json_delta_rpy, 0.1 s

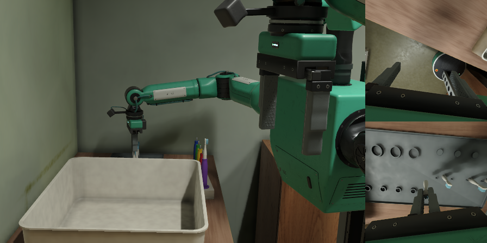R 475 -681 106, 0 0 -100, 2 -100 0, 10. L 432 488 473, 0 0 -100, 0 -100 0, 110. Base. Camera 685 968 606, -23 -95 -23, -97 23 2

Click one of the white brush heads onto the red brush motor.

{"right": {"position": {"x": -14.9, "y": 14.7, "z": 9.3}, "rotation": {"roll": -0.1, "pitch": -0.1, "yaw": -0.5}, "grip": 0.00}}
